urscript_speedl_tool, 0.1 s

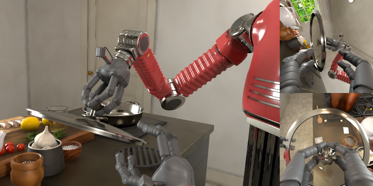R -114 153 650, -40 73 -54, -80 0 60, 0, tips 19 -7 142, 18 6 142, -18 11 143, -18 -10 143. L 3 196 516, -55 -33 77, 51 -86 0, 64, tips 18 40 147, 18 -40 147, -18 -40 147, -18 40 147. Camera 379, 1 17 99, 100 -4 0

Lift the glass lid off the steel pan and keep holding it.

speedl(in_tool([0.000, 0.000, 0.000, 0.00, 0.00, 0.00]), a=5) # right
rq_move(255) # right
set_thumb([0.000, 0.000, 0.000]) # right
set_index([0.000, 0.000, 0.000]) # right
set_middle([0.000, 0.000, 0.000]) # right
set_ring([0.000, 0.000, 0.000]) # right
speedl(in_tool([-0.002, -0.041, 0.112, -0.01, -0.03, 0.08]), a=5) # left
rq_move(141) # left
set_thumb([0.000, 0.053, 0.010]) # left
set_index([0.000, -0.091, 0.010]) # left
set_middle([0.000, -0.091, 0.010]) # left
set_ring([0.000, 0.092, 0.010]) # left
